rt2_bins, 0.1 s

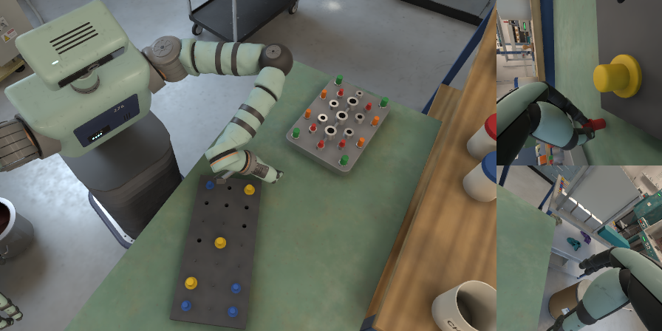R 508 -325 334, 0 0 -100, 98 -21 0, 81, tips 13 -10 103, 18 89 104, 3 90 105. L 530 272 29, -18 62 -76, -96 -27 0, 0, tips 13 -30 104, 14 -47 105, 5 -37 61. Base. Camera 845 -125 908, -37 35 -86, 68 74 1

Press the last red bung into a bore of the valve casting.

0 128 128 128 128 128 128 0 128 128 128 128 128 128 128 128 128 128 128 129 128 128 128 255 128 128 128 128 128 128 128 128 127 128 128 128
